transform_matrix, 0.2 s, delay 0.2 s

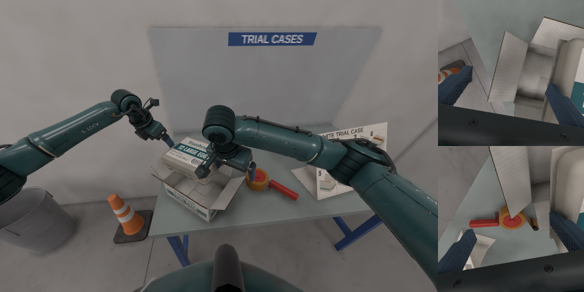R 432 -31 266, 28 -22 -93, 50 86 -5, 107. L 584 255 256, 35 -14 -92, -47 -88 -4, 107. Base. Camera 116 4 608, 79 3 -62, 4 -100 0
right matrix: -0.818 0.500 0.285 0.432 0.454 0.864 -0.216 -0.031 -0.354 -0.048 -0.934 0.266; gripper: 0.107
left matrix: 0.809 -0.469 0.354 0.584 -0.449 -0.882 -0.143 0.255 0.379 -0.044 -0.924 0.256; gripper: 0.107
base: 0.000 0.000 0.000

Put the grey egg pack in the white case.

right matrix: -0.816 0.492 0.303 0.433 0.458 0.870 -0.182 -0.024 -0.353 -0.010 -0.935 0.212; gripper: 0.110
left matrix: 0.806 -0.483 0.343 0.580 -0.450 -0.875 -0.175 0.245 0.385 -0.014 -0.923 0.202; gripper: 0.110
